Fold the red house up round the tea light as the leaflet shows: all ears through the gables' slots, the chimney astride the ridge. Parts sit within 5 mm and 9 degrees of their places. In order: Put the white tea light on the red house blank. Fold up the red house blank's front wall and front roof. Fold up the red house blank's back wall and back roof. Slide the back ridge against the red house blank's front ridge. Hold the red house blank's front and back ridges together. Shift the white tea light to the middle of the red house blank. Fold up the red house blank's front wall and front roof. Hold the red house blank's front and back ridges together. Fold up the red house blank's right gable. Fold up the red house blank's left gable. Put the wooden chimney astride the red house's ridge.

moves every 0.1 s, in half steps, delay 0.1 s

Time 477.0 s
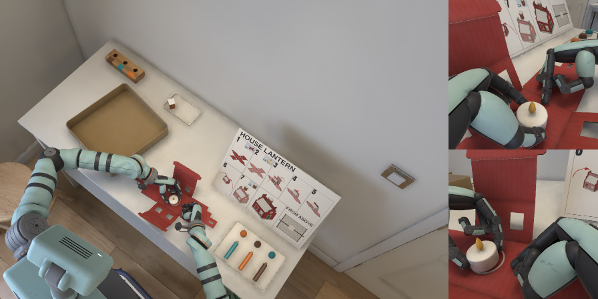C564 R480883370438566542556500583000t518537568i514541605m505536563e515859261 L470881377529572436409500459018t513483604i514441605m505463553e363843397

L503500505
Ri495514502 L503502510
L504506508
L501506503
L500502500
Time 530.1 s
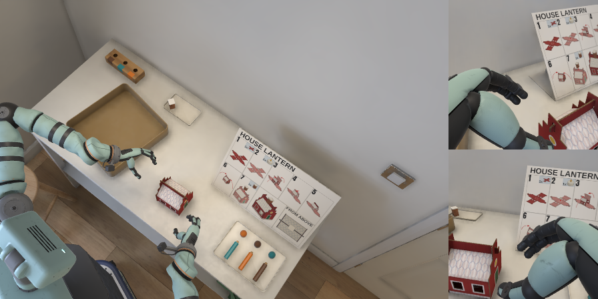C564 R482838342459574553573491568046t513510604i518568605m503569605e492803229 L450838392553575460434507425057t513496605i518428605m504425605e341798416

L579498567500468506500t500498500m500501500e587514504
L572502573500466506500t500492500i500506500m500504500e583508498
L563506581501464504500t500499500i500501500m500501500e573510495
L553510588501462504500t500492499i500505499m500504499
L538514593500462506500t500502500i500497500m500501500
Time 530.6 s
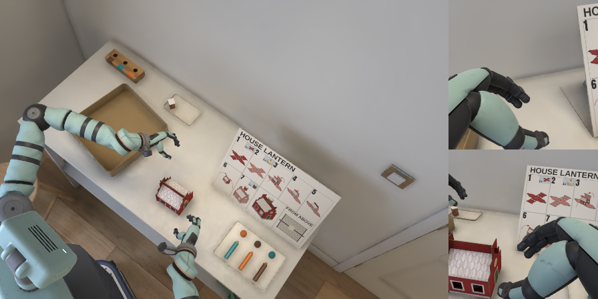C564 R482838342459574553573491568046t513510604i518568605m503569605e492803228 L471840412558578475458502409043t513488605i518434605m504431605e362802417

L522520596500460506500
L508524600502460507500
L491528601502462507500i500499500
L477530598501464504500
L465530596501464504500e520512496
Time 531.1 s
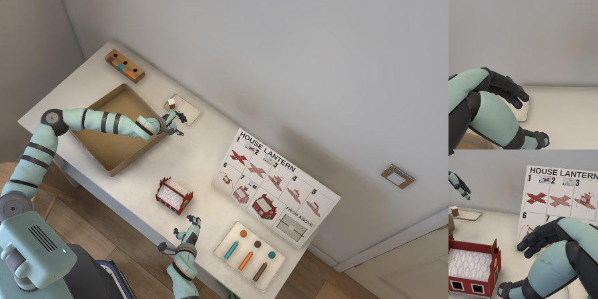C564 R482838342459574553573491568046t513510604i518568605m503569605e491802228 L476846440557582495492500400045t513489605i518431605m504432605e374806415

L455532595500466506500
L446532590502468507500
L442532584503472505500
L440532579501474504500
L447526562501478504500
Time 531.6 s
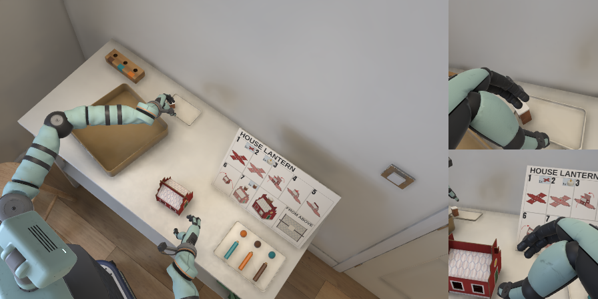C564 R482838342459574553573491568046t513510604i518568605m503569605e491802228 L464856465552585511522500402045t513489605i518432605m504432605e375810415

L461516542501484503500
L477508524
L491500508500496500500
L496496499
hold
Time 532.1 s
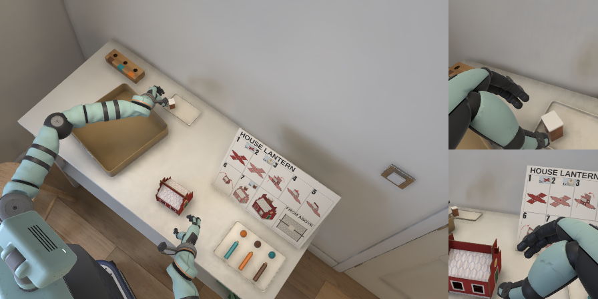C564 R482838342459574553573491568046t513510604i518568605m503569605e491803228 L455861477549586517534499406045t513489605i518432605m504432605e374812416

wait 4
L496496499
hold
hold
hold
L503512503
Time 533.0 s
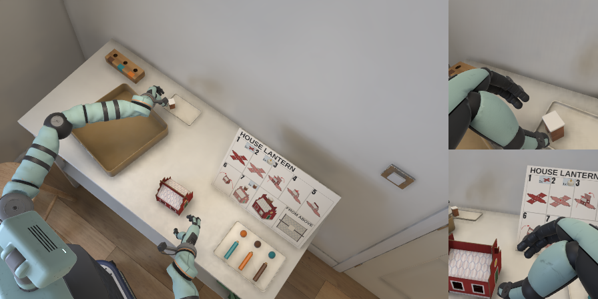C564 R482838342459574553573491568046t513510604i518568605m503569605e492803228 L455861477549586517534500406045t513489605i518432605m504432605e374812416

L509530510
L516548516
L520556517
L519550513
L515538507
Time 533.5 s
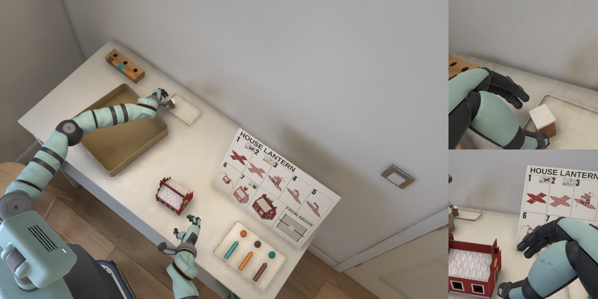C564 R482838342459574553573491568046t513510604i518568605m503569605e492803228 L459872481548586517534499406045t513489605i518432605m504432605e381819413

L510524501
L506514500
L503506499
hold
hold
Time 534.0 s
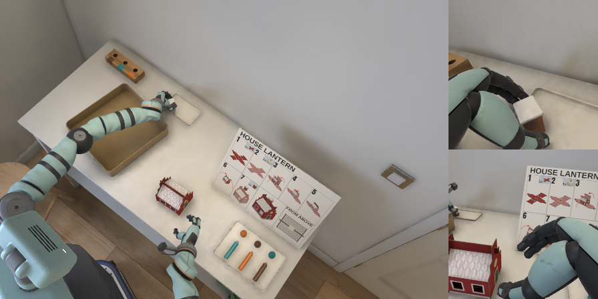C564 R482838342459574553573491568046t513510604i518568605m503569605e491802228 L462878482549586517534499406045t513489605i518432605m504432605e389825409

hold
hold
hold
L496494494
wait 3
Lt500495500i500505500m500505500
hold
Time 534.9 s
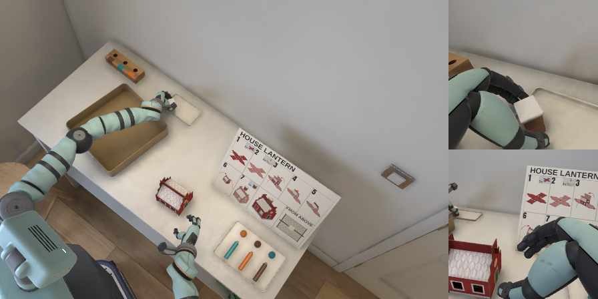C564 R482838342459574553573491568046t513510604i518568605m503569605e491802228 L462878482549586517534500406045t513489605i518432605m504432605e389825409

Lt500495500i500505500m500505500
Lt500495500i500505500m500505500
Lt500496500i500505500m500505500
Lt500495500i500505500m500505500
Lt500495500i500505500m500505500
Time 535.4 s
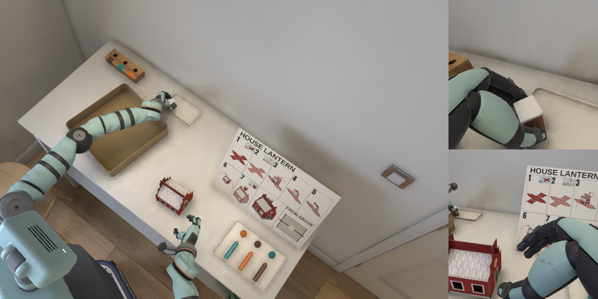C564 R482838342459574553573491568046t513510604i518568605m503569605e491802228 L462878482549586517534500406031t513483605i518439605m504440605e389825409

Lt500495500i500505500m500505500
Lt500495500i500505500m500505500
Lt499500500i500505500m500501500
Lt500494498i500503499m500501499
Lt501486496i500507498m500504498
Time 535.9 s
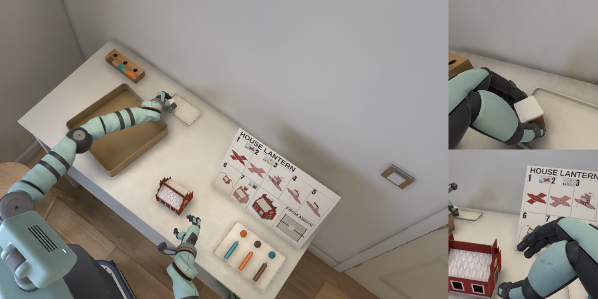C564 R482838342459574553573491568046t513510604i518568605m503569605e491802228 L462878482549586517534500406021t513479605i518445606m504445606e389825409

Lt502478493i500511496m500506498
Lt502479493i499512495m500507497
Li499513495m500508497
hold
hold
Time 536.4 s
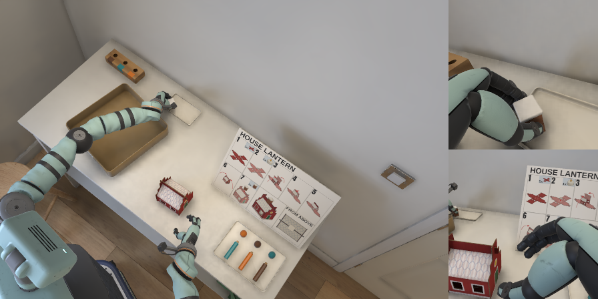C564 R482838342459574553573491568046t513510604i518568605m503569605e491802228 L462878482549586517534500406019t513477604i517446605m503445605e389825409

L497488497
L497478497
L495460496
L496442494e496468507
L497420495e496456507
